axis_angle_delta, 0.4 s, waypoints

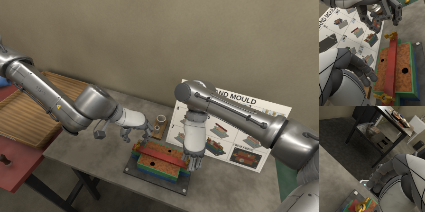R 508 -274 153, 0 0 -100, -98 -19 0, 46, tips 13 20 134, 26 82 135, 7 82 135, -11 44 71. L 508 -66 151, 0 0 -100, -54 84 0, 45, tips 14 -20 134, 26 -82 135, 7 -82 135, -11 -44 71. Base. Camera 198 -219 707, 66 17 -73, 32 -94 7

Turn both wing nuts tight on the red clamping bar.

right position: 0.0 -0.1 0.0; thumb: 0.0 0.0 0.0; index: 0.0 0.0 0.0; middle: 0.0 0.0 0.0; ring: 0.0 0.0 0.0
left position: -0.2 0.0 0.1; rotation: -0.01 0.00 1.00 29.3; gripper: 4.6; thumb: -0.1 0.0 0.0; index: 0.0 0.0 0.0; middle: 0.0 0.0 0.0; ring: 0.0 -0.1 0.0
base: 0.0 0.0 0.0
